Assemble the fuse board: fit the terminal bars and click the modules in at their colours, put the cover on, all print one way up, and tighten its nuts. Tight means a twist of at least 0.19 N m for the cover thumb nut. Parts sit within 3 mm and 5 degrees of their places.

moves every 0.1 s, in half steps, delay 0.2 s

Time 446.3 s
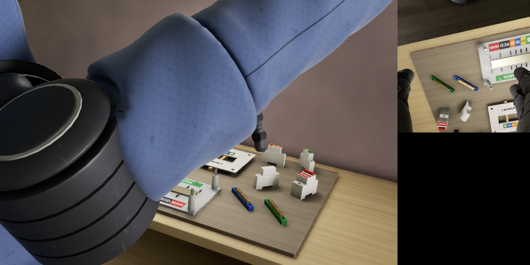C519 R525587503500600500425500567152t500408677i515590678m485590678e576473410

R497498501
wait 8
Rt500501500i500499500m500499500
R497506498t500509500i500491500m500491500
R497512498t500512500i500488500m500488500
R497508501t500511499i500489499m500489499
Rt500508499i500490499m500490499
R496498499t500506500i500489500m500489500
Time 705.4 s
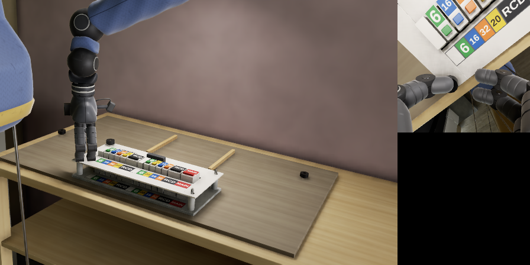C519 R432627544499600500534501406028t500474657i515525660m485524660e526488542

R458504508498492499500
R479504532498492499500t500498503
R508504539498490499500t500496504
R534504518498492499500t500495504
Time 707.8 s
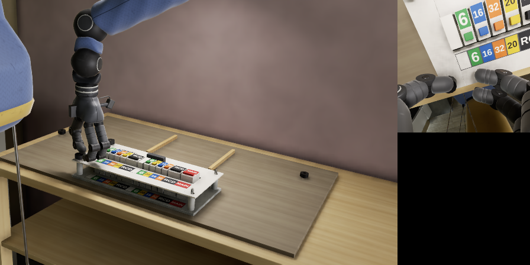C519 R434628545499600501566501425029t500473659i515525660m485524660e527487541

R457508510497492498500
R479506532498492496500
R509506540499492497500
R533506519498492499500t500494503
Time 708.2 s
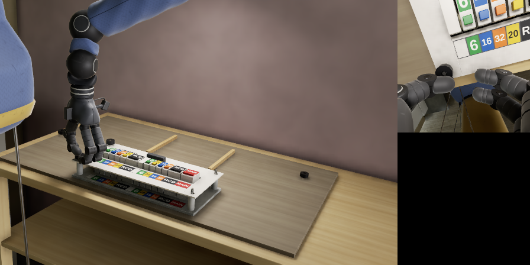C519 R430628542499600500571501429026t500476658i515525660m485524660e523487545

R543506490498492499500e536494468
R521506468498492499500
R491508460498492499500
R465508481499492497500
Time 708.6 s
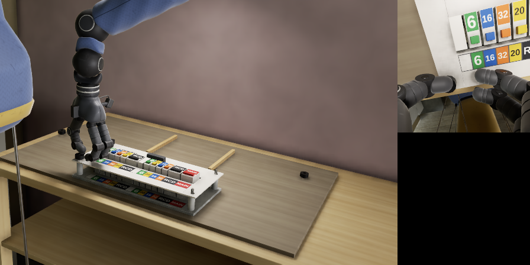C519 R435628546499600500575501434030t500472659i515525660m485524660e527485541

R456506509498492496500t500500503
R476506532497490498500
R507506540498490499500
R534506518499492497500t500494504e528494476
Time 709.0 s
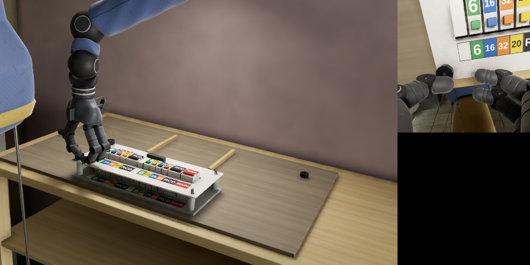C519 R430628542499600500579501438027t500475658i515525660m485524660e523487545

R543506490499492497500e534492470
R523508470498492499500e518504483
R492510461498492499500
R464508478499492497500t500500503
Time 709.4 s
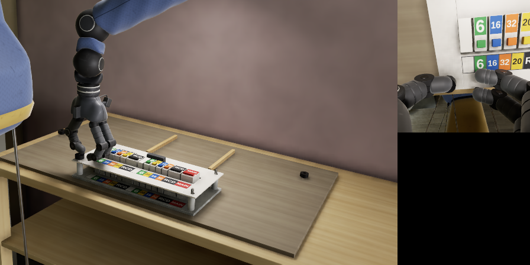C519 R435628546499600500583501444031t500471659i515525660m485524660e527485541

R455508506498492496500
R476506532498492496500
R506504542499492497500
R527498518498490499500t500493505e523488479
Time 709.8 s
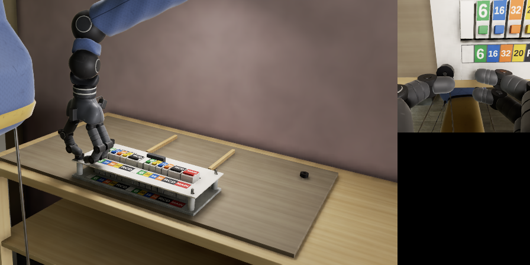C519 R431628543499600500586501449025t500477657i515525660m485524660e523486545

R529492493498492499500e524484478
R490490493e490494508
R448492506t500500501e452502540
R450500510t500502498
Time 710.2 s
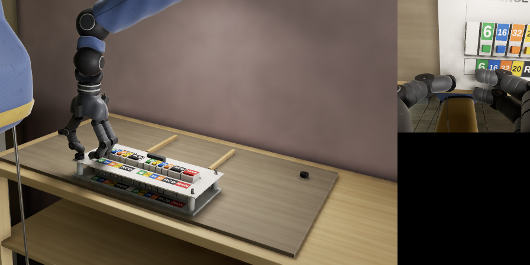C519 R435627547499600500589500455031t500470662i515525660m485524660e526483542

R478508504t500503497
R497516498t500503497
R501518496t500502498
R499512497
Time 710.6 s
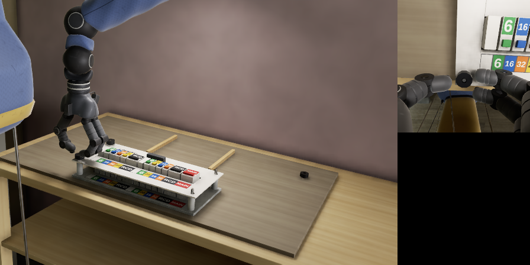C519 R427627549500600499589499455030t500472661i515525660m485524660e518484549

hold
hold
hold
R496498499t500504500i500495500m500496500
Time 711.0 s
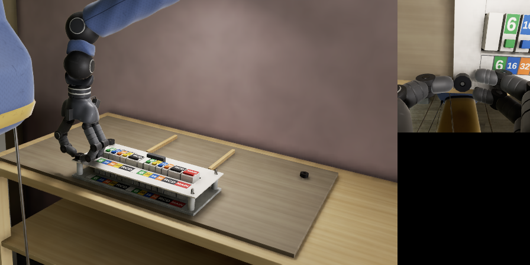C519 R428630548500600499589500455028t500474659i515525660m485524660e518487549

R496500499t500505500m500495500
Ri500495500m500495500
R497498501t500504500i500495500m500495500
Rt500498500i500495500m500495500
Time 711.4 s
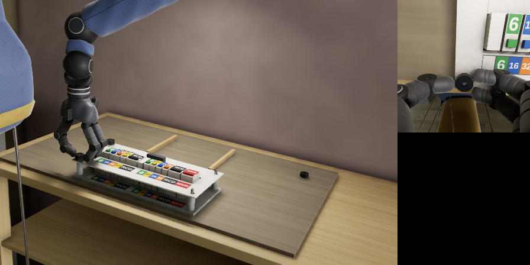C519 R427630548500600499589500455022t500477659i515521660m485521660e518487549

Ri500494500m500495500
Rt500503498i500497498m500497498
R496498499502502501500t500511494i500492495m500492495
R496498499500518500500t500518490i500488492m500488492
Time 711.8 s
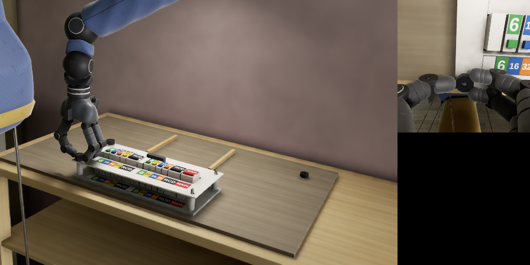C519 R427630549500600499589500455018t500477659i515517661m485517661e518487549

R496498499500536500500t500518490i500486492m500485492
R496498499500544500500t500518490i500484491m500484491
R496498499500544500500m500483491
R497498501500544500500e509506494
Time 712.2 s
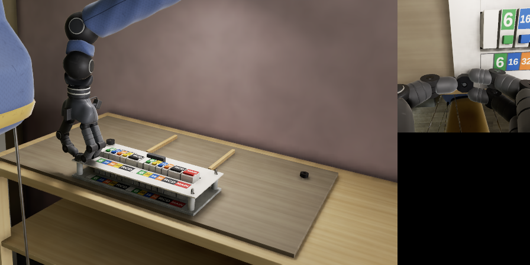C519 R427631549500600499582500443014t500480658i515516660m485517660e519488549

R497498501502546501500
R496498499502546501500
R497498501500542500500
R496498499500526500500
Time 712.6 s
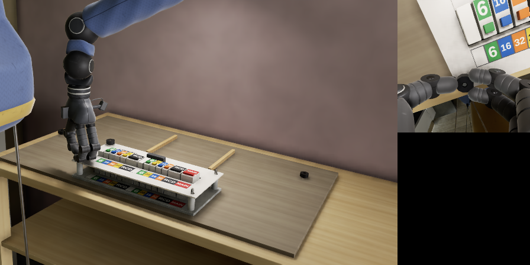C519 R427630549500600499559500419014t500480658i515516660m485517660e520490548

hold
R497498498502504501500
hold
hold
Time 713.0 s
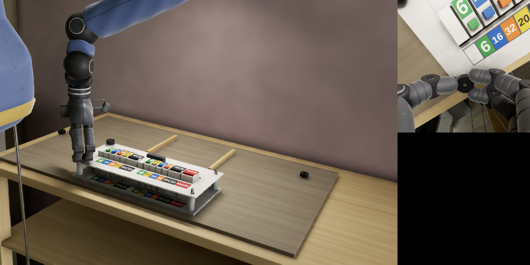C519 R427631549500600499542499409014t500480658i515516660m485517660e520491548

R495496497t500513493i500488493m500487493
R496496495t500504498i500496498m500495498
Rt500499500i500501500m500501500
Rt500498500i500502500m500502500
Rt500497500i500504500m500503500
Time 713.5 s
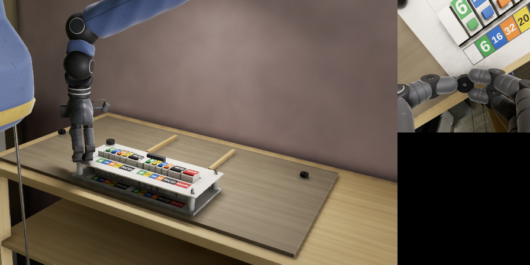C519 R427630549500600500542500409015t500479658i515516660m485517661e520491547

Rt500496500i500505500m500504500
Rt500495501i500508500m500506500
Rt500496500i500506499
Rt500499500i500503499m500503499
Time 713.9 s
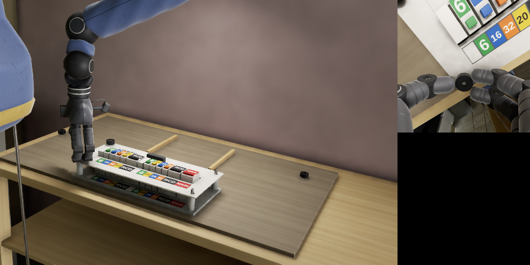C519 R427630548500600500541500409023t500475658i515521661m485521661e521491547

Rt500501500m500501499
R498496499e502494501
R497486501
R493478507500506500500
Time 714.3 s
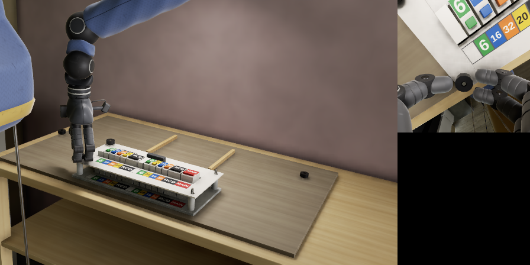C519 R427630548500600500541500409029t500473658i515525660m485525660e521491547

R483480532500524500500
R472486560500544500500
R460492582498560499500
R453496596498572499500
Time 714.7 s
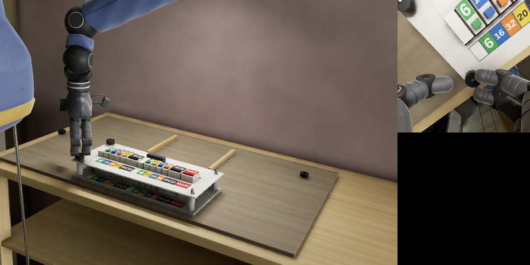C519 R425627554499600500529500404029t500474659i515525660m485525660e520488548

R452498600501576498500
R455496600503574499500e453514531
R455496600503574499500e453514531
R455498600503574499500e452524528
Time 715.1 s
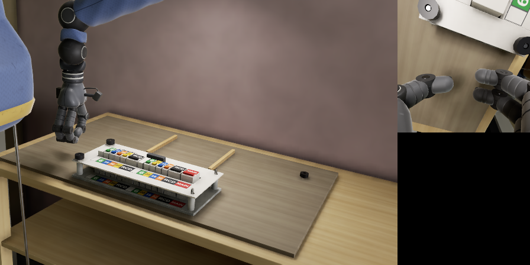C519 R416626575500600499475499403029t500474659i515525660m485525660e510491555

R452498600502576501500e450528529
R452498600503576499500
R455500600501574498500
R454498601503574499500
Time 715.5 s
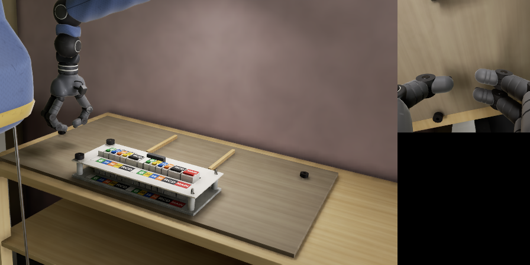C519 R406626598500600499426499433029t500474659i515525660m485525660e499495562

R454510597503574499500
R457522594503570499500e428544524
R464538575503556499500e435548519
R474546553503540499500e449546512
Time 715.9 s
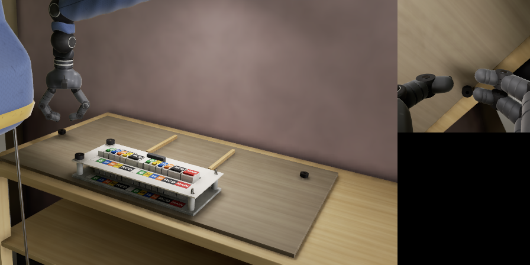C519 R396628620500600498401499484029t500474659i515525660m485525660e485503568

R485542526503522499500
R494528508
R498512499503500499500
R501502496503500499500
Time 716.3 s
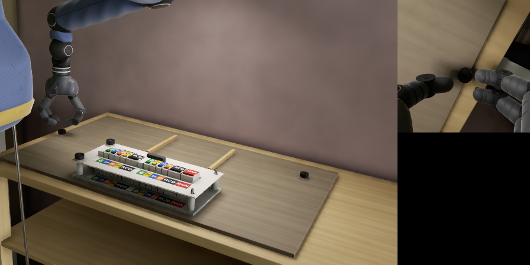C519 R392637631500600498400500510029t500474659i515525660m485525660e473511571

hold
hold
hold
hold
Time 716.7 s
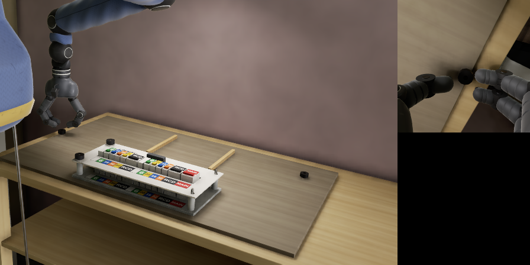C519 R392638630500600500400500510029t500474659i515525660m485525660e473513571

hold
R497500498
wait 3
R498506499t500501500i500499500m500499500
R498514499
R497518501
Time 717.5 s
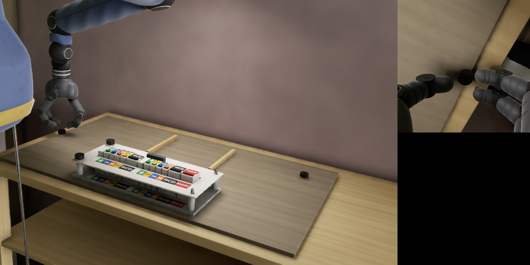C519 R392638630500600500400500510029t500474659i515525660m485525660e473513571

R497516501
R498516499
R498514499
R497508498
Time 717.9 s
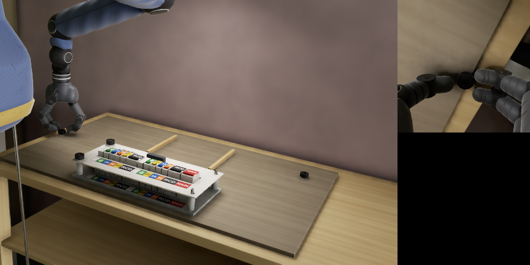C519 R392642631500600500400500510027t500475659i515524660m485524660e472515571

hold
hold
R498498499
Rt500504500i500496500m500496500
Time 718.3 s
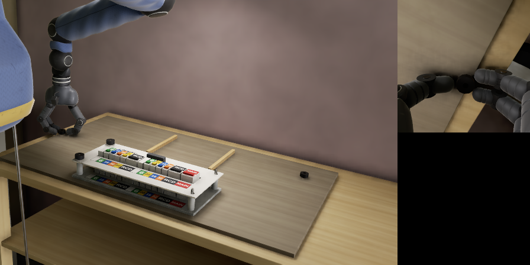C519 R392645630500600500400500510027t500475659i515524660m485524660e472517571

Rm500495500
Rt500504500i500496500
Rt500503500i500496500m500495500
Rt500503500i500496500m500495500
Rt500498500i500500501m500495500
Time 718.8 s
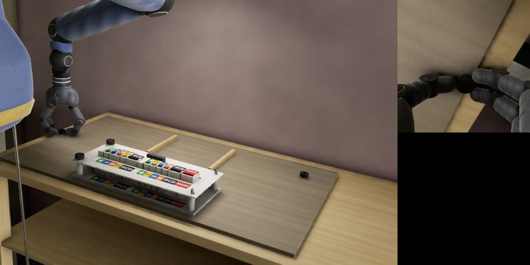C519 R392645631500600500400500510019t500478659i515520660m485520660e472517571

Rt500501498i500499499m500499499
Rt500506496i500495497m500497497
Rt500509496i500494497m500496497
Rt500507497
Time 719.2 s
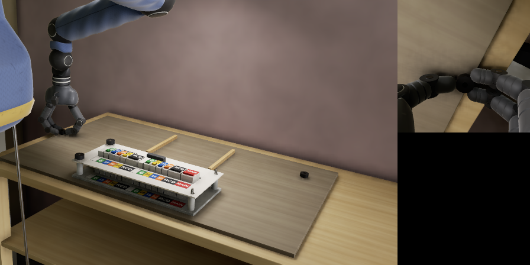C519 R392645631500600500400500510017t500478659i515519660m485516660e472517571

Rt500507498i500493498m500494498
hold
Rt500507497
Ri500492497m500494498
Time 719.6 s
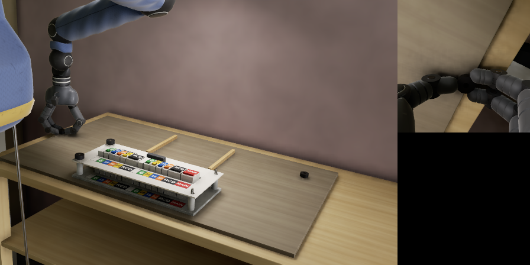C519 R392645631500600500400500510013t500481657i515518659m485516659e472517571

Rt500508496
Ri500492496m500494497
R498494499
R498490499
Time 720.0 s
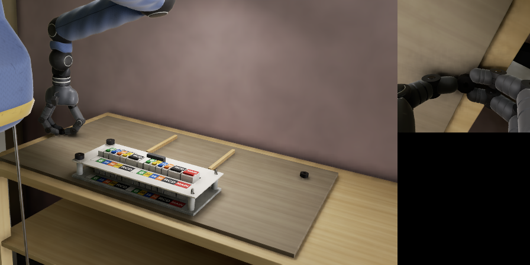C519 R392645631500600500400500510013t500481658i515517660m485515659e472517571

R498484499t500509496m500493497
R499476497i500491496
R508458491
R521442483t500509495
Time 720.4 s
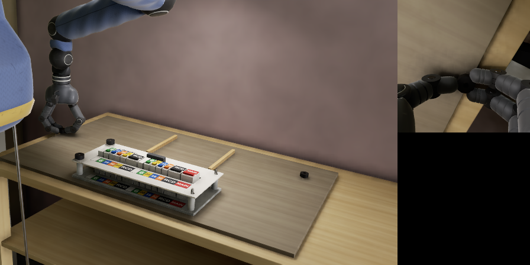C519 R392643631500600500400500510012t500481658i515517660m485515659e472516571

R544436470500502500500t500510495i500490495m500492496e557458487
R566442455500504500500e579456476
R582454446500506500500e584440472
R588470441497506501500e587448464
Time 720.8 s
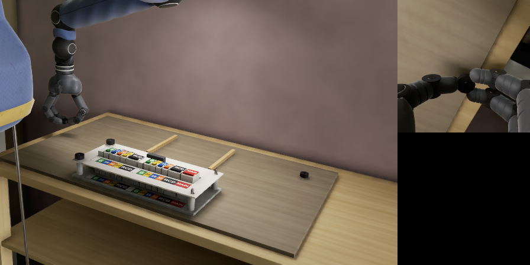C519 R396634628500600500401500510012t500481658i515517660m485515659e481509569

R592482438497504501500e589470456
R592490438497504501500e588488451
R592496438498506499500e586496447
R590500437498506499500e584500443
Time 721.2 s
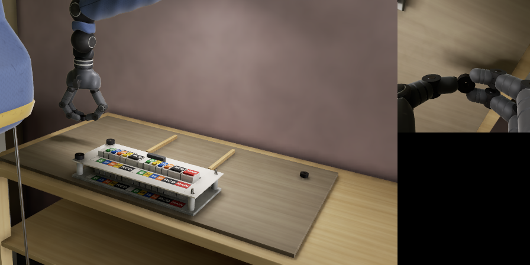C519 R417625614500600501401499514012t500481658i515517660m485515659e501498560

R592498438498506499500e587498435
R592496438e584494431
R592498438498504499500e582492427
R589498439498506499500e575494427
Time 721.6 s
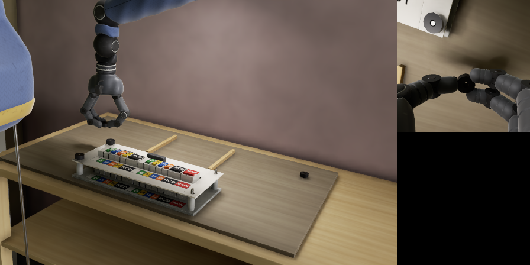C519 R438625601500600501402500519012t500481658i515517660m485515659e521497547

R590498437498506499500e574496422
R590496440498506499500e573492416
R590500437497506501500e568496416
R590496440500504500500e566494409
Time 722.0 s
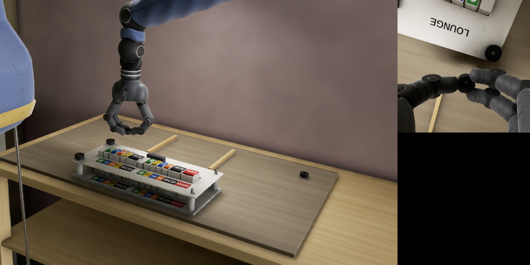C519 R458624587500600501403500522012t500481658i515517660m485515659e539494530

R592498438500504500500e563496405
R592496438498506499500
R590498437498506499500
R589498439498504499500
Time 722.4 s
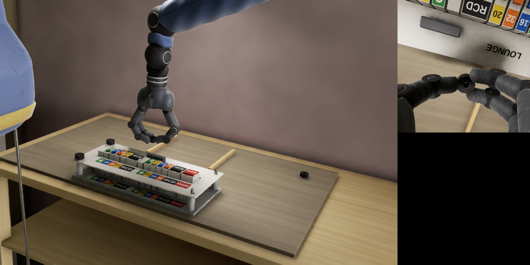C519 R479625574499600501403499526012t500481658i515517660m485515659e553493509

R592498438498506499500
R590496440500506500500
R589496439501504498500
R585498441499504497500
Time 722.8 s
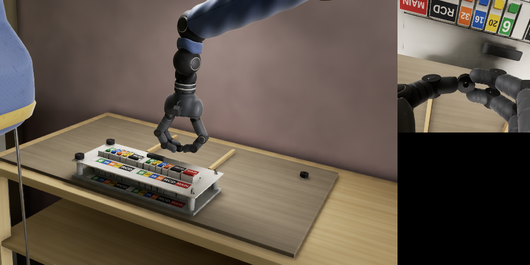C519 R500625560499600500405499530012t500481658i515517660m485515659e564493486

R574498451498506499500
R560498461
R537502474e509496458
R517506485
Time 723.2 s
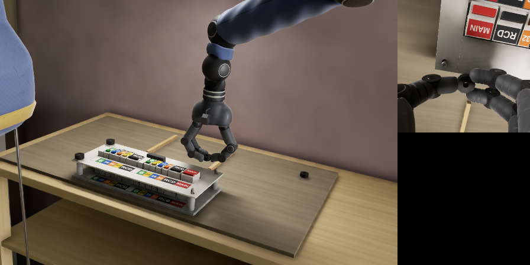C519 R519625548499600500406499534012t500481658i515517660m485515659e570494464

R506504494
hold
R497496501501502498500
hold
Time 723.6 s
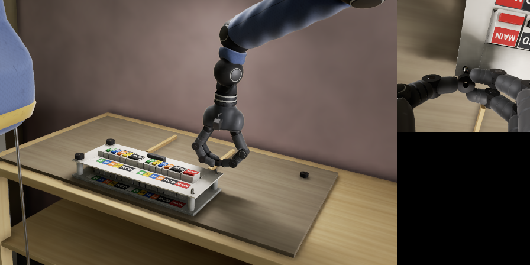C519 R525626544499600500406499534012t500481658i515517660m485515659e571493458

hold
R497498498
hold
R496496495
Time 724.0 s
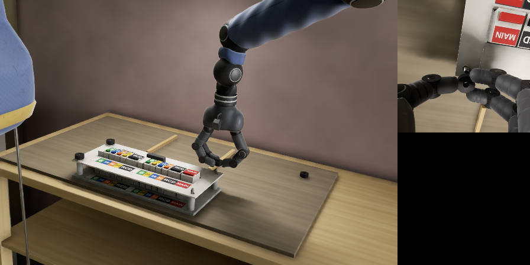C519 R525626544500600500406500535012t500481658i515517660m485515659e571493458

R493496488
R493498486
R493500488
R494502494
